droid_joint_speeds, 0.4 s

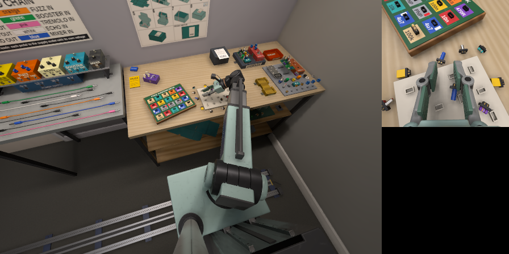R joints 29 80 105 48 51 -90 72, 644 -122 62, 28 74 -62, 95 -30 7, 28. Torso joints 687. Base. Camera 18 152 790, 47 -13 -87, -27 -96 0

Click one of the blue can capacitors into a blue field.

[0.16, -0.14, 0.000, 0.001, 0.42, 0.12, 0.09, 0.71, 0.000, 0.000, 0.000, 0.000]
